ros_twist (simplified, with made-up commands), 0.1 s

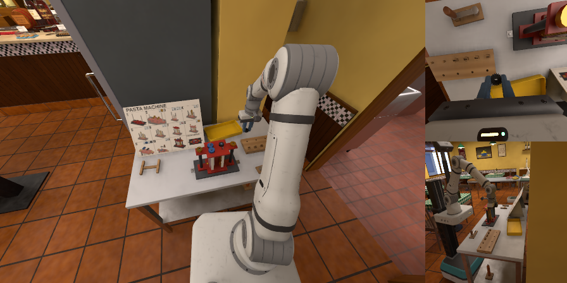R 578 -69 169, 0 0 -100, -14 99 0, 22. Base. Camera 2 147 721, 66 -3 -75, -4 -100 0

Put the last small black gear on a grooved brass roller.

twist: {linear: {x: -0.145, y: 0.150, z: 0.099}, angular: {x: -0.02, y: -0.02, z: -0.05}}
gripper: {position: 0.013}
cmd_vel: {linear: {x: 0.000, y: 0.000}, angular: {z: 0.00}}
